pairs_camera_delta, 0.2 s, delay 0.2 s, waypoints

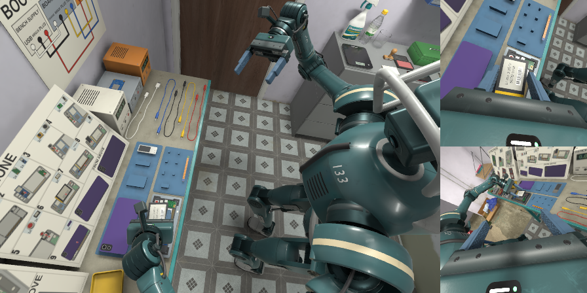R 95 -208 627, -56 83 -3, -65 -42 63, 110. L -192 207 666, -13 -15 98, 99 3 14, 60. Base. Camera 750, 14 -51 -85

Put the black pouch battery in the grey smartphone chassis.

R: position x=+0 y=+0 z=+0 | L: position x=+4 y=+12 z=+6 rotation rx=-1.2 ry=+4.5 rz=+7.6 grip=-4 | base forward=+0 left=+1 turn_left=+0.0
